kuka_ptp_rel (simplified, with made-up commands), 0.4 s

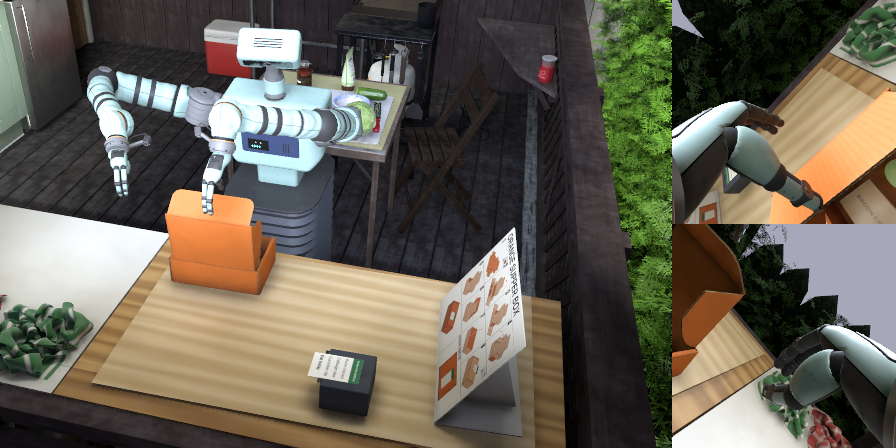R joints 97 96 -81 116 85 -35 49, 554 -263 230, 37 22 -90, 85 31 42, 21, tips 13 23 104, 18 57 105, 4 56 105. L joints 120 29 -75 49 116 -103 80, 632 22 306, -8 0 -100, -100 -2 8, 81, tips 12 10 103, 18 -89 104, 3 -89 105. Torso joints 234. Base. Camera 2037 615 1263, -81 -17 -56, -22 97 4

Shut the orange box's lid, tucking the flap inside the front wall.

R: PTP_REL {A1 0.05, A2 0.17, A3 0.05, A4 0.24, A5 -0.08, A6 -0.06, A7 0.17}
R: GRIP(21.7)
L: PTP_REL {A1 -3.39, A2 3.06, A3 -0.67, A4 9.56, A5 2.52, A6 -1.41, A7 6.74}
